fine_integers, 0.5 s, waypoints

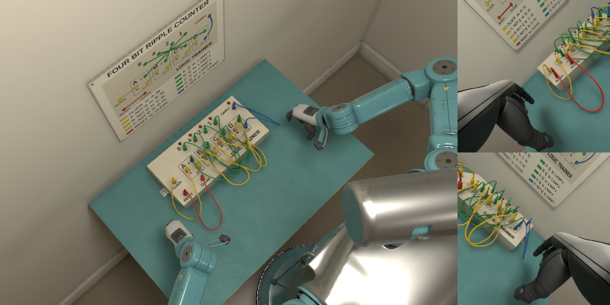R 434 -225 126, 1 1 -100, 100 0 1, 49, tips 15 3 124, 15 91 126, 7 43 74. L 423 272 125, 0 0 -100, -100 0 0, 49, tips 15 -3 124, 15 -91 125, 6 -44 74. Base. Camera 151 345 1387, 27 -26 -93, -69 -73 0
43395,-22511,12617,-22247,-22138,-277,4879,1508,337,12444,1499,9118,12594,653,4313,7378,42255,27202,12464,-22210,22211,-30,4933,1520,-273,12435,1515,-9053,12540,623,-4359,7408,0,0,0

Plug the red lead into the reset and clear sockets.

42441,-25367,12543,-22236,-22193,-22,4892,1514,323,12441,1532,9040,12563,650,4331,7318,42268,27221,12456,-22209,22204,-21,4943,1473,-255,12423,1510,-9035,12589,609,-4363,7395,-10,3,1
